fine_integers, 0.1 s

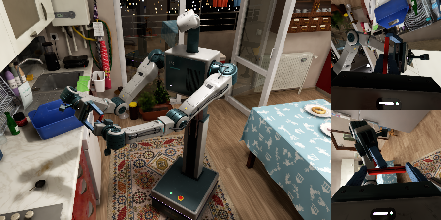R 699 -175 381, 6 92 -40, 24 -40 -89, 99. L 698 -152 381, -41 -89 -22, 79 -46 41, 11. Camera 1266 576 1012, -71 -45 -54, -54 84 0
69867,-17499,38143,-19746,-2014,-2167,9906,69848,-15177,38100,18139,6664,-10925,1100

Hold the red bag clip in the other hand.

69902,-17487,38155,-19739,-2011,-2151,11000,69800,-15143,38061,18143,6646,-10933,49
